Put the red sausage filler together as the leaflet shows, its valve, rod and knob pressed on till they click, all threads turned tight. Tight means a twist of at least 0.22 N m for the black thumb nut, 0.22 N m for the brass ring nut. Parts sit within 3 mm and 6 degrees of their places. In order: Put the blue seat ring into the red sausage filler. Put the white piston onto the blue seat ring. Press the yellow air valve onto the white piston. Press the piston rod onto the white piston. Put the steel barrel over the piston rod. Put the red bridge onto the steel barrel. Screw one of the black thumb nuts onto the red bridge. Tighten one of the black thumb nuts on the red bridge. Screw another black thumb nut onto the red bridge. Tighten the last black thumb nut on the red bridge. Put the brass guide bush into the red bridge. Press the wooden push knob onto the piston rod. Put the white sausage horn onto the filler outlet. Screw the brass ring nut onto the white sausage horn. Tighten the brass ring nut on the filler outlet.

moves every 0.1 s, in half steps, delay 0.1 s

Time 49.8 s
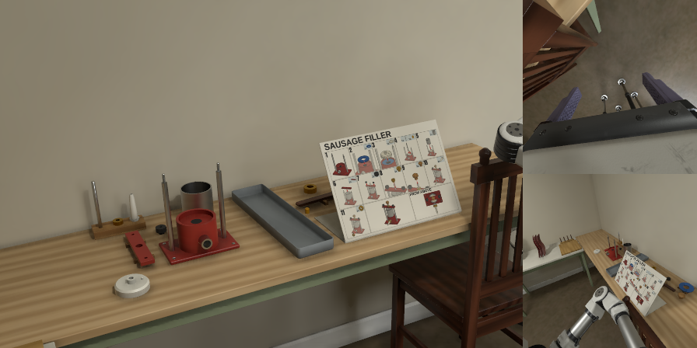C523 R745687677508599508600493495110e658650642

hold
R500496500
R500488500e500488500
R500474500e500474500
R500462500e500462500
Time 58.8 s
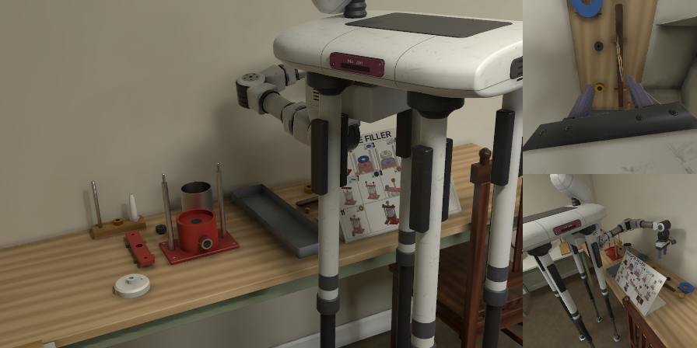C523 R566668752503600505556502417051e486622701

R548546551501572504489
R548546551501572504500
R550548549500574503490
R547548549500574503500
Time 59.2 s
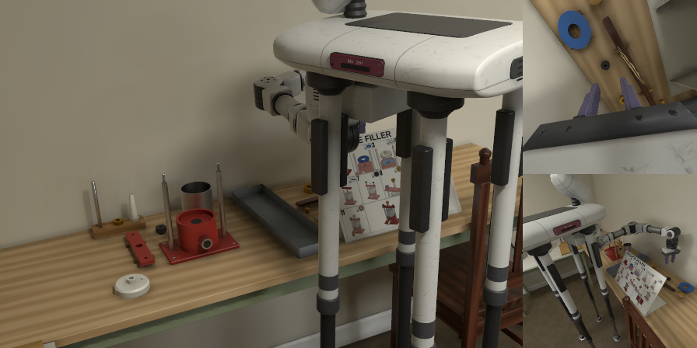C523 R576677763502600504508503400029e499627709

R547548549500572503489
R547546549500572503500
R547546549500570503494
R542540542499562501500
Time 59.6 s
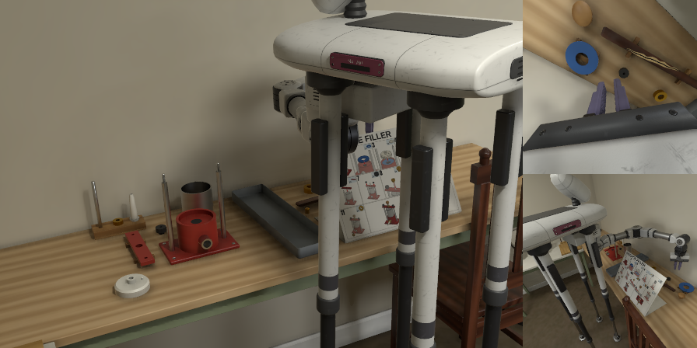C523 R584686772501600502464502407015e513631714

R535534535499552501500
R524522527500538500500
R514516517501524501500
R506508508
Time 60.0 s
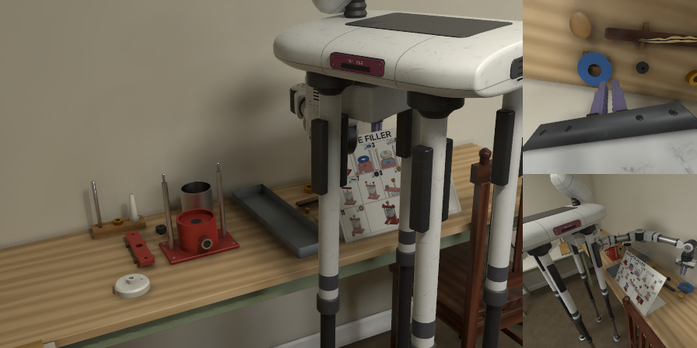C523 R592693780500600501430501428009e525635717

R503502503501504499503
R501498501501500499503
R500498500500500500503
R500500500500500500503
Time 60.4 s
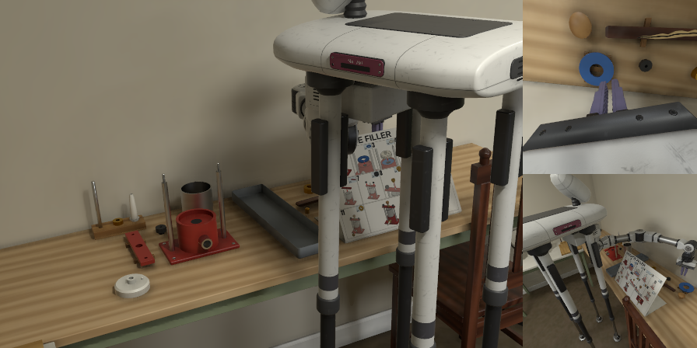C523 R593694780501600501428501431009e527635717

R500500500500500500496
hold
hold
hold
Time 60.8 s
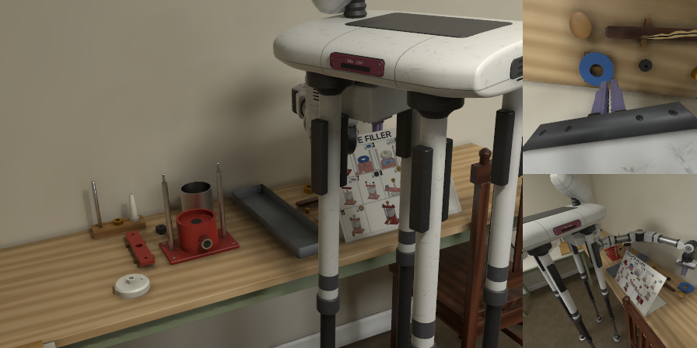C523 R593694780500600501428501431006e527635717

hold
R500502500
R504510496497500500500
R513526493494502500500e516500501
R520540489493506501500e525492503
R523550489492506503500e538486504
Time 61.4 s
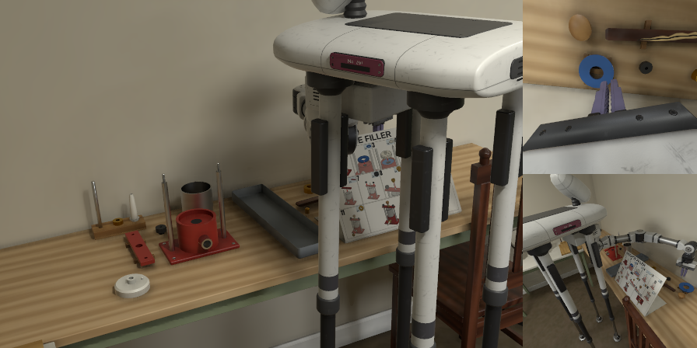C523 R594696780500600499428500431006e528636717

R521556493492504503500
R517554500493502501500
R513548510497500500500
R507536521501496499500
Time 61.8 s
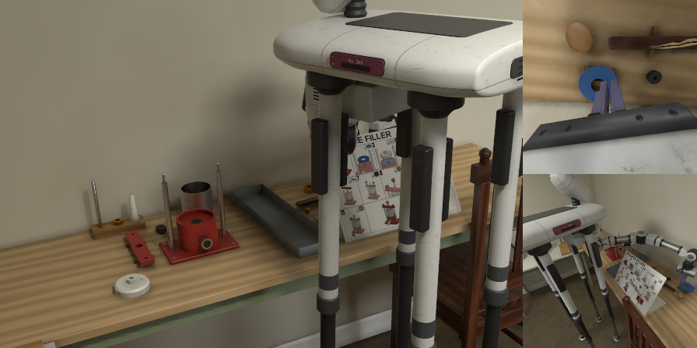C523 R598707778499600494426495433006e536637718

R504522530507496499500e559422497
R503510534510496499500e562408497
R496492547513494499500e554422491
R496490538511494497500e530468496
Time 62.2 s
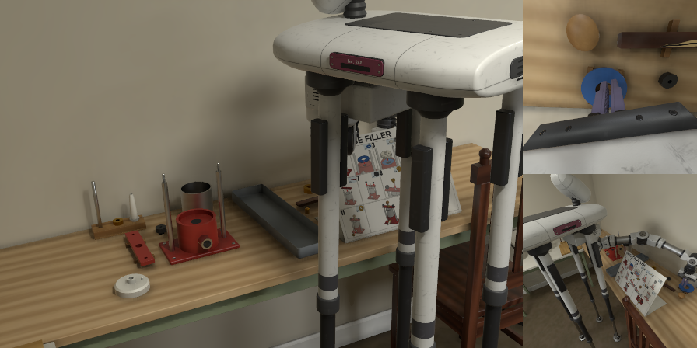C523 R600713781499600494426496433006e546630717

R499500516e508494497
hold
hold
hold
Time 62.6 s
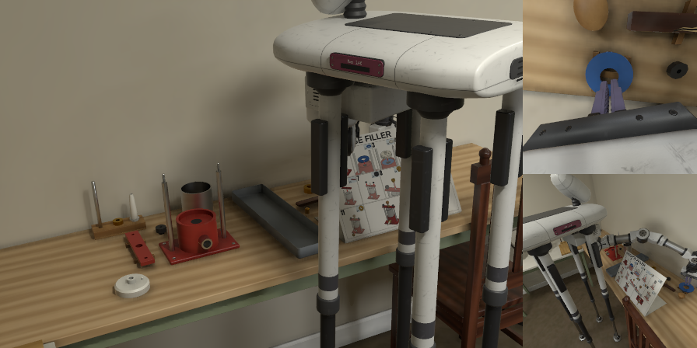C523 R600712788501600501428501430006e550626717

R500502500
R500504500
R500512500
R500522503
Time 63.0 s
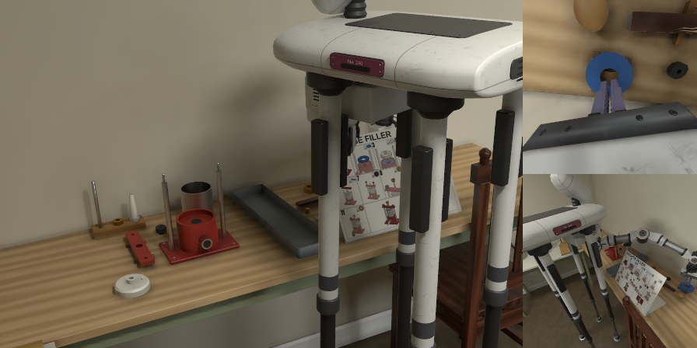C523 R600712788500600501428501431006e550627717

R500530503501500499500e496530504
R500532503e492534503
R499530501e493530501
R500526500e501524501
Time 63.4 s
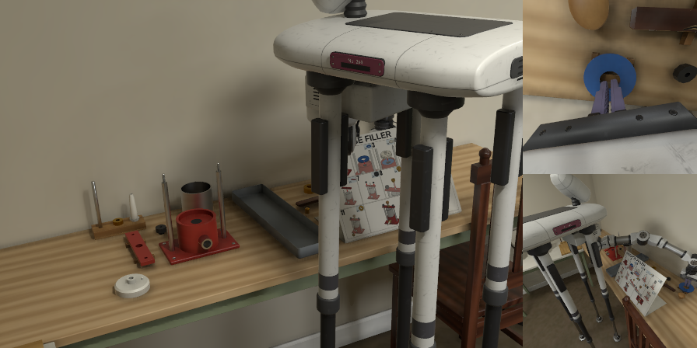C523 R600717788501600501428502431006e549632717

R500520500
R501516499500500500513
hold
hold
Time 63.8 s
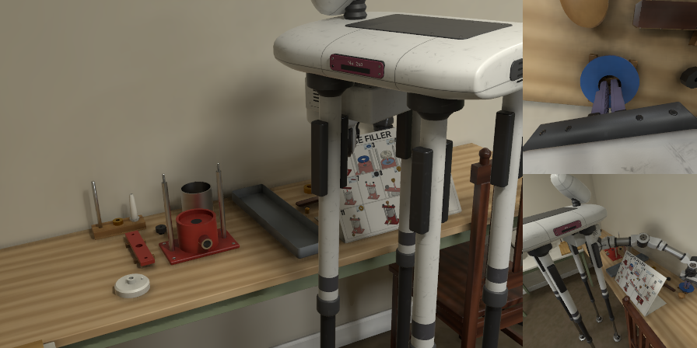C523 R599722788501600501428502430006e549636717

hold
hold
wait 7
R500498500
R500492500
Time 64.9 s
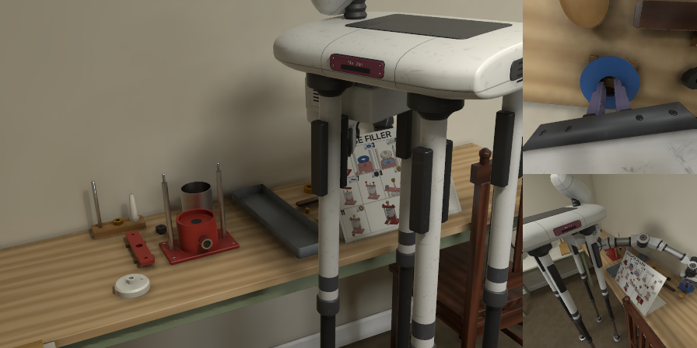C523 R600722788501600501428502430016e550636717

R500482500
R500474500
R500470500
R500474500
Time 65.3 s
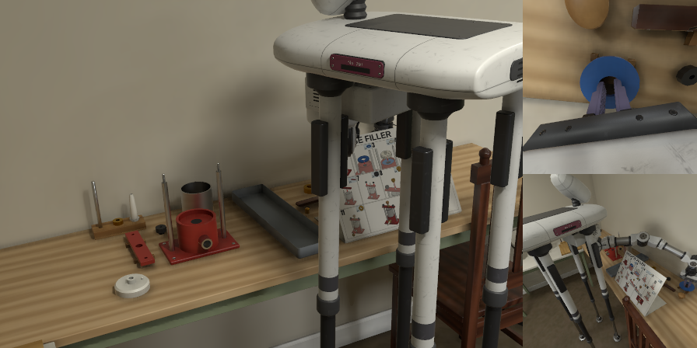C523 R600719788501600501428502430016e549634717

R499480501
R499488501
R500496500
hold
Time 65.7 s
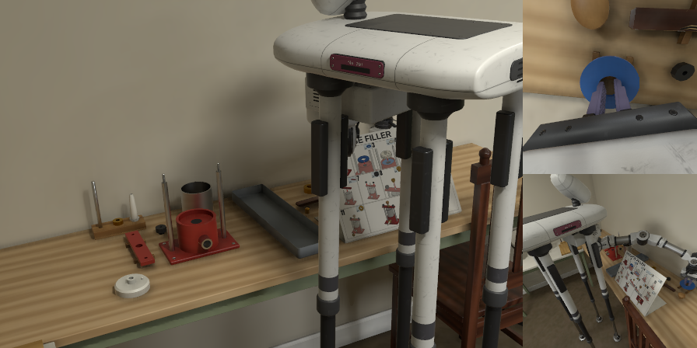C523 R600715788501600501428502431016e548631717

hold
R499500499
R487496493500498500500
R475490486500496500500
R452480475500492500500
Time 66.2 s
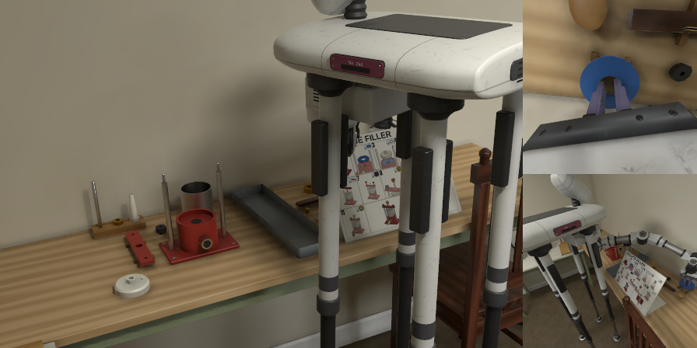C523 R598714787501600501429502430016e547630717

R432470463500490500500
R408462451500488500500
R398458441500486500500e378430475
R391456436497486500500e374442465
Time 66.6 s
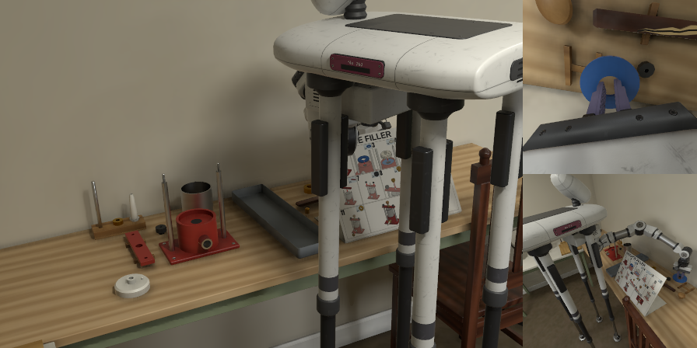C523 R586709781501600502433502426016e530618716

R391454436497484500500e376458458
R390456438497484500500e380464448
R390456438500484500500e380476439
R390456438500486500500e384484432
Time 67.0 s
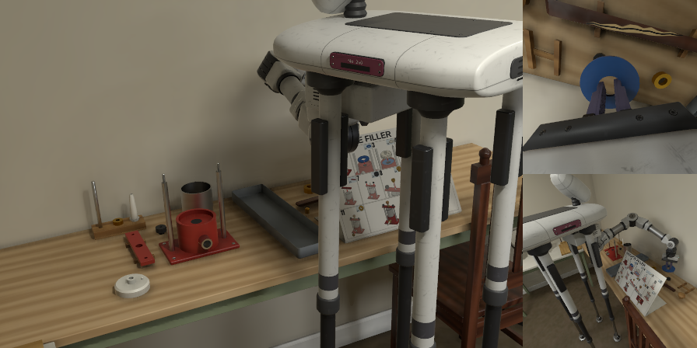C523 R563700768500600502442501419016e504608707

R391458436497486500500e387496424
R390460435497484500500e390510418
R390466432499484501500e398506410
R390472429500484500500e405510402
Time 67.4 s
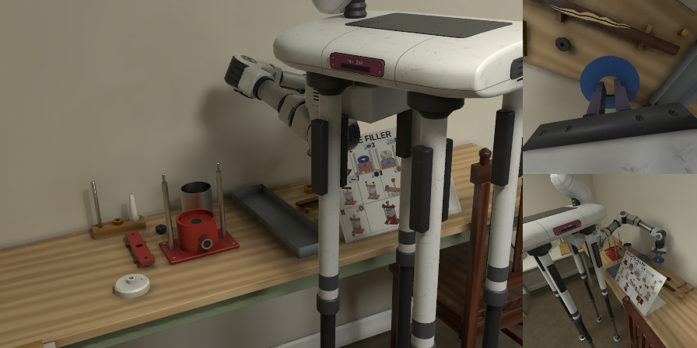C523 R538691753500600501452501412016e481606692

R392476427500484500500e418502395
R392482424499484499500
R392486421497484500500
R394492419499484501500e441514381
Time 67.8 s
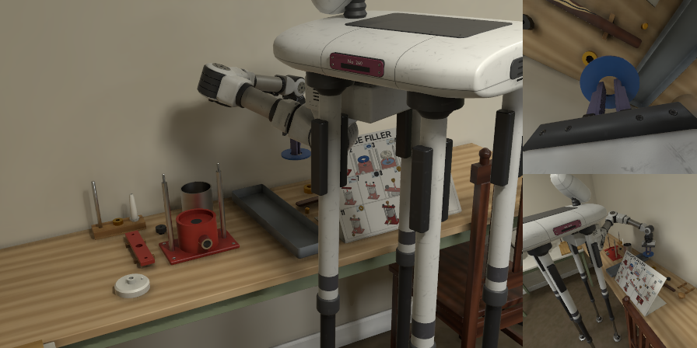C523 R515687738500600502462502408016e463606670

R397496417499484501500e446524376
R397500417500484500500e462512374
R395500415499486501500
R398500415499486501500
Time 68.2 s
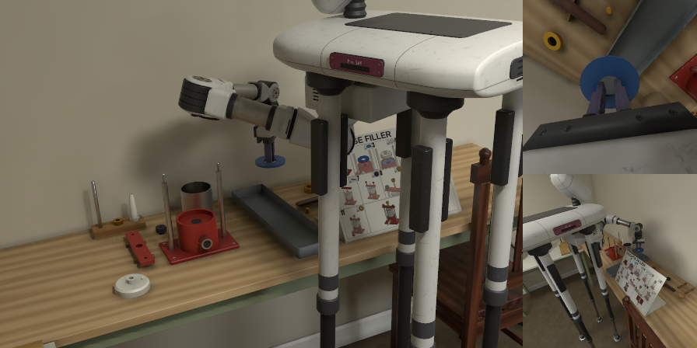C523 R496686723500600502471501404016e453608645

R398500415499484499500
R397500417499484499500
R397500414499484501500
R398498415499486501500
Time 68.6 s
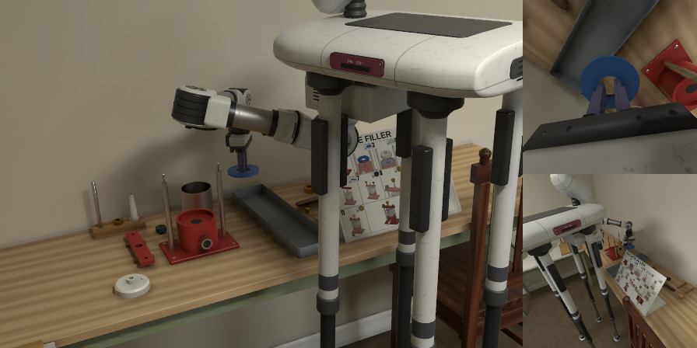C523 R472686703500600501483501401016e451608619

R398498415500486500500
R400502414500486500500
R402504411499486501500
R412508404499486501500
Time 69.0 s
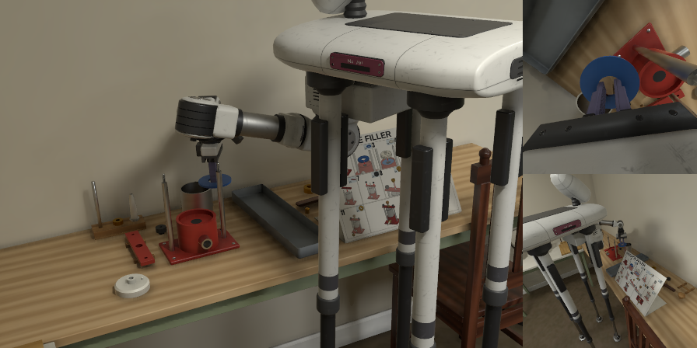C523 R454686687499600501492501400016e456609598

R426512398500484500500
R463522401500482500500
R499532414499484501500
R517538441499490501500
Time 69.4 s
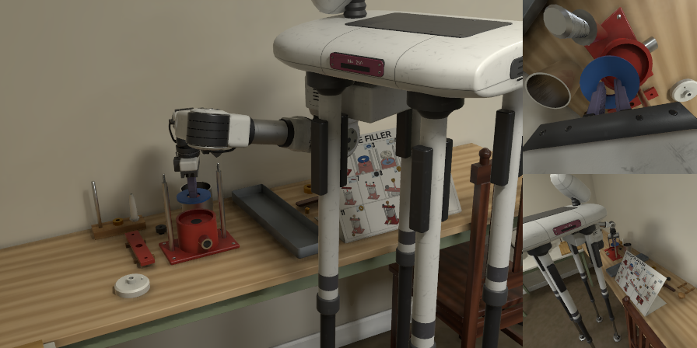C523 R439690665499600501505501400016e463611581

R514538466500494500500
R506532486
R501522496
R501512501
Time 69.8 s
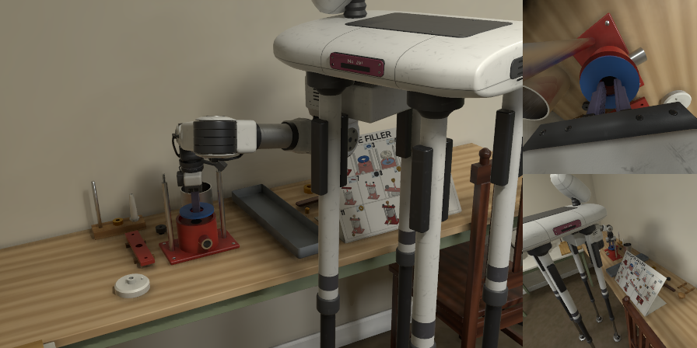C523 R442696658499600501508501400016e467613574

hold
hold
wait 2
R497500500
R494502500
